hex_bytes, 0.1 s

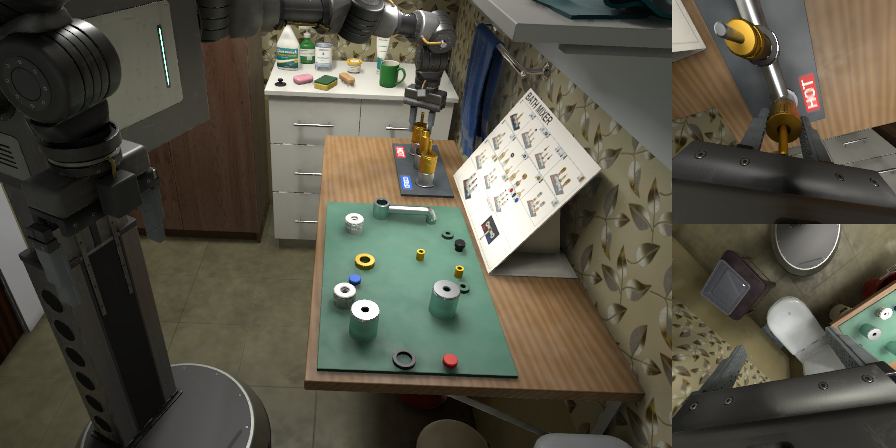R -229 351 416, 0 100 0, 44 0 90, 110. L 268 593 1332, 0 100 0, -85 0 53, 41. Base. Camera 1561, 2 58 82, 100 -4 0

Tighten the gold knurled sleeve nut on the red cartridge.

8008008008008008000008008008007FF7FEA7AB52800800800
